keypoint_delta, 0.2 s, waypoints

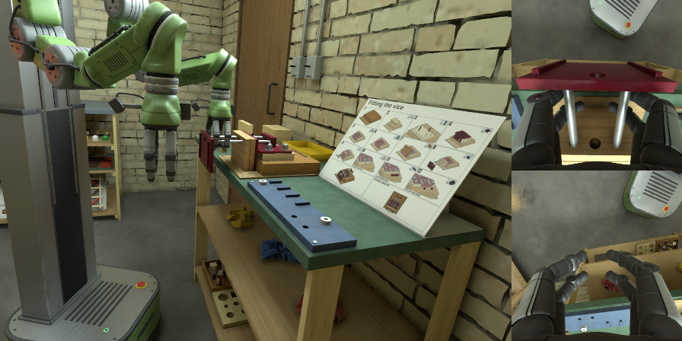R -170 192 585, 0 100 1, -22 -1 98, 27, tips 18 -22 147, 18 22 147, -18 22 147, -18 -22 147. L -109 227 1000, -2 100 0, -36 -1 93, 48, tips 18 38 145, 18 -27 144, -18 -27 144, -18 26 144. Base. Camera 1153, 2 29 96, 100 -8 0

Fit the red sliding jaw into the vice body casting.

R499500500501499496499499505i500500500m500500500r500500500 L517494507506501486495500514t500476495i500533489m500534488r500468490 B500500500
